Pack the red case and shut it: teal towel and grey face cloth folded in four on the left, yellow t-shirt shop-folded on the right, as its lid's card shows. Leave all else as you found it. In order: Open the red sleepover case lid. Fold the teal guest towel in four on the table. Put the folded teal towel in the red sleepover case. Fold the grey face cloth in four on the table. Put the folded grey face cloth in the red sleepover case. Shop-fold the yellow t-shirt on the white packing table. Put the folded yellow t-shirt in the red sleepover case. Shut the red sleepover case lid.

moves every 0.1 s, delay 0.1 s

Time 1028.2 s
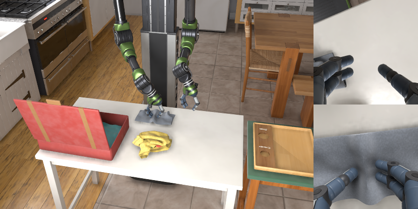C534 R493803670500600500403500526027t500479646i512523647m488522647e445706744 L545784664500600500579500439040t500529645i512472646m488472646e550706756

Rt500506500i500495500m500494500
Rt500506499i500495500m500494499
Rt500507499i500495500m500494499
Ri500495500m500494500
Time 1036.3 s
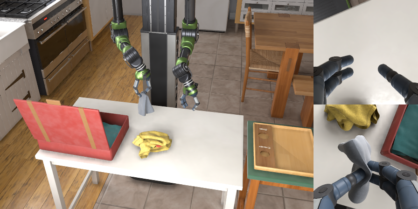C534 R474759661492593465405483474002t500491642i512511646m488510645e438708759 L545784664500600500579500439040t500529645i512472646m488472646e550706756

R465488494494479511500
R464489494494479512500
R463490495494479512500
R463492495495479513500
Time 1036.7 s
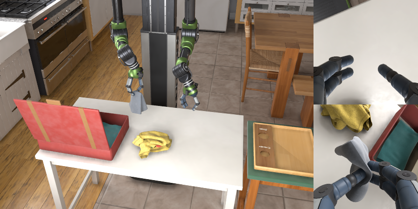C534 R463755658491590457416470455002t500492642i512511646m488510645e438708759 L545784664500600500579500439040t500529645i512472646m488472646e550706756

R463493495495480513500t500523487
R465495495495482512500
R468497496496484511500
R474498497497487510500
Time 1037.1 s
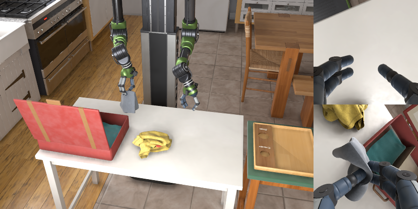C534 R451753656489586449433456440001t500492642i512511646m488510645e438708759 L545784664500600500579500439040t500529645i512472646m488472646e550706756

R480499498498490508500
R488499499
hold
hold
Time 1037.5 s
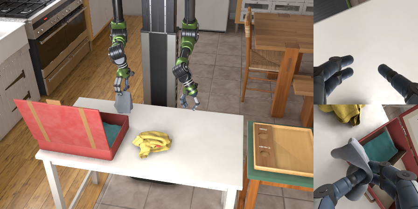C534 R446753655488584447441451436001t500492642i512511646m488510645e438708759 L545784664500600500579500439040t500529645i512472646m488472646e550706756

hold
hold
hold
hold
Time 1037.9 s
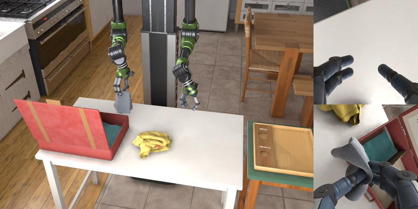C534 R446753655488584447442451436001t500492642i512511646m488510645e438708759 L545784664500600500579500439040t500529645i512472646m488472646e550706756

hold
B502500500
B511500500
B526500500
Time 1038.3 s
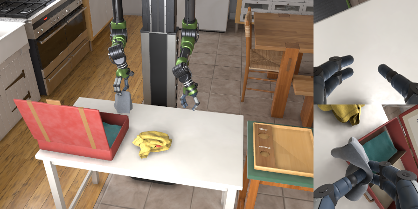C534 R446753655488584447442451436001t500492642i512511646m488510645e438708759 L545784664500600500579500439040t500529645i512472646m488472646e550706756

B539500500
B547500500
B548500500
B544500501
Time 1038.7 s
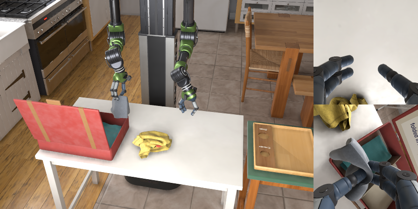C534 R442753637488584447441451436001t500492642i512511646m488510645e433708741 L541784645500600500579500439040t500529645i512472646m488472646e545706738

B532500501
B517500500
hold
hold
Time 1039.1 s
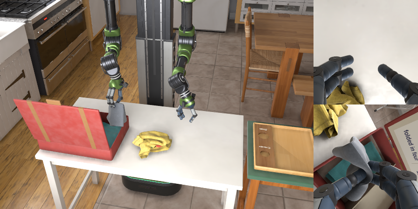C534 R439754627488584448441451435001t500492642i512511646m488510645e431708733 L539784636500600500579500439040t500529645i512472646m488472646e543705730

hold
hold
hold
hold
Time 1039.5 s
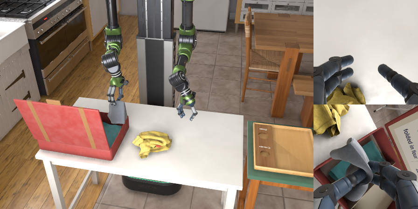C534 R440753629488584447442451436001t500492642i512511646m488510645e432708732 L539784638500600500579500439040t500529645i512472646m488472646e543706730

hold
hold
hold
hold
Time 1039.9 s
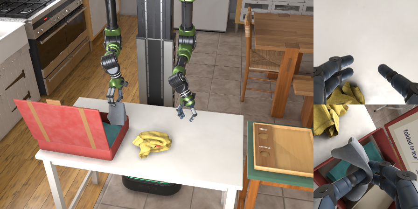C534 R440753629488584447442451436001t500492642i512511646m488510645e431708732 L539784637500600500579500439040t500529645i512472646m488472646e543705730

hold
hold
hold
hold
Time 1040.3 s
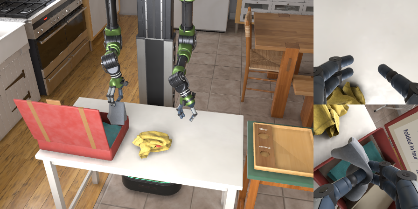C534 R440753629488584447442451436001t500492642i512511646m488510645e432708732 L539784637500600500579500439040t500529645i512472646m488472646e543706730

hold
R497499499500498501500
R493499496500496503500
R486500490500493505500
